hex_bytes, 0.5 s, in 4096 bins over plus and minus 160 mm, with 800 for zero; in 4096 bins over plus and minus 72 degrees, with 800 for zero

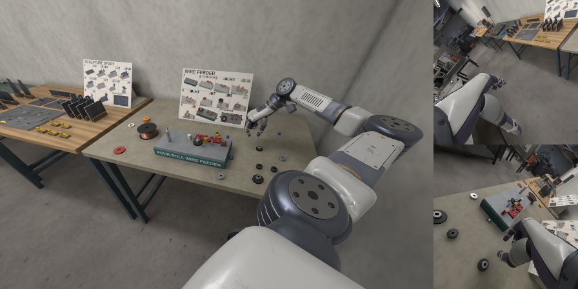R 169 414 576, -1 100 0, -100 -1 -2, 14, tips 15 27 125, 15 68 125, 6 43 74, -10 41 66, -21 39 60. L -591 -66 -114, 0 100 0, 81 0 -58, 96, tips 15 12 123, 21 -106 124, 4 -106 125, -13 -107 122, -28 -104 102. Base. Head -54 40. Camera 509, 0 64 77, 100 0 0

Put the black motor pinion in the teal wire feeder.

7F567F9448018017C5DAE800800800800800800800800800800800800800800800800800800800800800000800800800800800800800800800800800800800800800800800800800800
